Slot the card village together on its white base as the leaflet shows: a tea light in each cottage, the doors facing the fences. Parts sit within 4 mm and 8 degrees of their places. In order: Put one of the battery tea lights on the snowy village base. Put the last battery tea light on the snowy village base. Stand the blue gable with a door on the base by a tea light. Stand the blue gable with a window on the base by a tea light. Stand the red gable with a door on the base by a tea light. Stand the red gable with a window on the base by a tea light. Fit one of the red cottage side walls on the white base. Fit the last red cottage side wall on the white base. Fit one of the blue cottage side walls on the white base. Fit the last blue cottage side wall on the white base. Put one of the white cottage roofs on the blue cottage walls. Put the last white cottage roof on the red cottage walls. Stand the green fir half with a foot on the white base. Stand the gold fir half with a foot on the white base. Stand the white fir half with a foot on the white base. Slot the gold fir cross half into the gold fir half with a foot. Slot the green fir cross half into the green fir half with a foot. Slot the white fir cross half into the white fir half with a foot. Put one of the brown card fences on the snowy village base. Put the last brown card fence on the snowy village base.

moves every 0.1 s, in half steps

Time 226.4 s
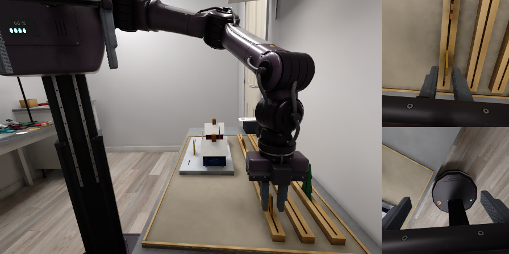C516 R458496313500600500411500454110e386390328 L540576337500600500599500489022e521470399

hold
hold
hold
hold
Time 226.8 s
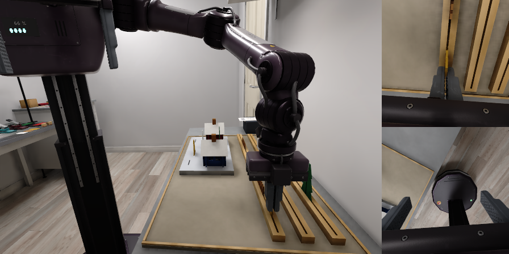C516 R458496313500600500411500454110e386390328 L540576337500600500599500489002e521470399

hold
hold
hold
L498468500
L496438504
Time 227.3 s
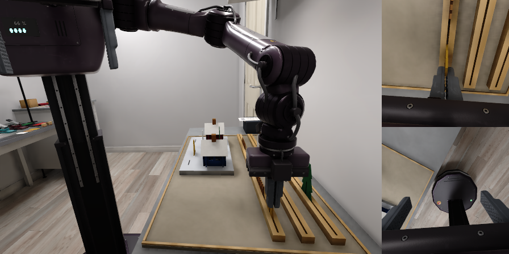C516 R458496312500600500411500454110e386391328 L540572337500600500599500489002e522469400

L488414518500504500500
L478404536500512500500e516452550
L468414562500526502500
L456434586500540502500
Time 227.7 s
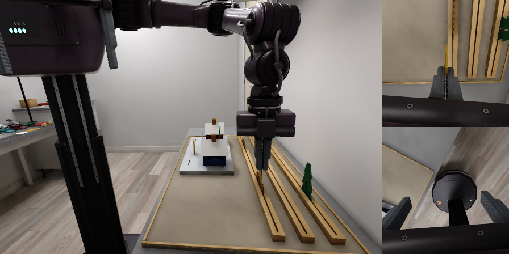C516 R458496313500600500411500454110e386390328 L535553347500600499597500475002e525459413

L450454598500548500500
L448468602502550500500
L446478602502552502500
L444482604502554502500
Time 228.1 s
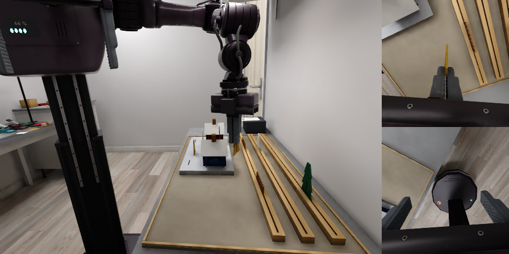C516 R458496313500600500411500454110e386391328 L524546370500600500580500439002e522452436

L444482606500554500500
L444482604500552500500
L444484604500552502500
L446484606500552502500e430460586
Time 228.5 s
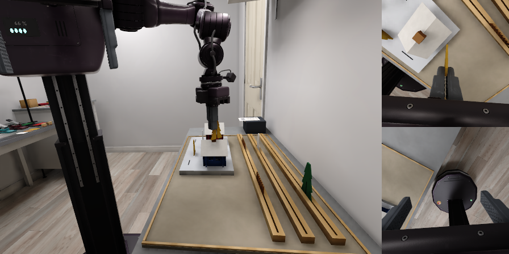C516 R458496313500600500411500454110e386391328 L512543393500600500549500413002e511443457

L446484604500552500500e416460586
L446486602500552500500e406454576
L446494604500552500500e394446566
L446506602500552500500e394446550
